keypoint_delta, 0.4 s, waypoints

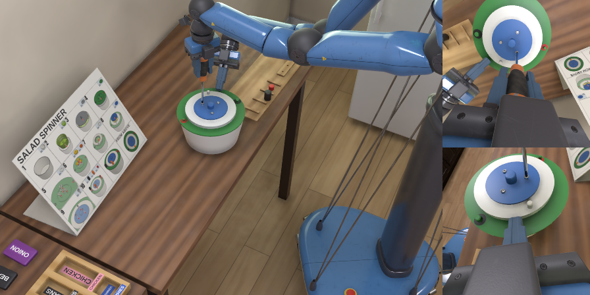R -3 1326 1479, -21 57 -79, -97 -1 26, 0. L -53 1180 1390, -1 100 1, -88 -1 -47, 30. Base. Camera 1458, 0 74 67, 100 0 0

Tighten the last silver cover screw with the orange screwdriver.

R499505499506502500497502502 L498504501526500530474500466 B500500500
